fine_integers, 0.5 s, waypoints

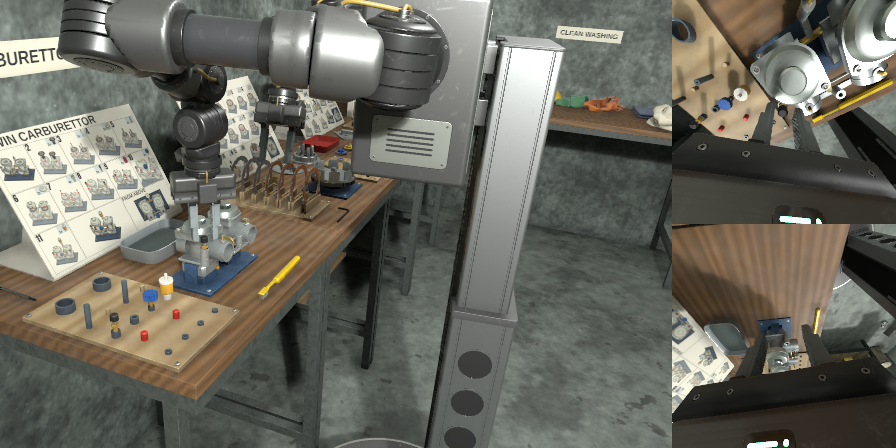R 378 -203 1049, 0 34 -94, -100 0 0, 48. L 416 99 977, 0 0 -100, -80 -60 0, 25. Base. Camera -11 989 1428, 18 -90 -40, -97 -22 6
37754,-20342,104852,-20268,20349,3546,4845,41571,9878,97658,-28113,14005,15,2542,0,0,0

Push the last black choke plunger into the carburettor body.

37774,-20311,104851,-20272,20352,3546,4845,42983,13792,99836,-25173,18784,-5,2542,2,0,0
